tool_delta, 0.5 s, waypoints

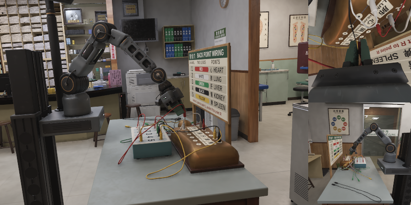R 108 220 1041, 47 85 -24, 58 -9 81, 10. Base. Camera 390, -1 16 99, 100 6 0

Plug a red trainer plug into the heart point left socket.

R520507534502504482490 B500500500
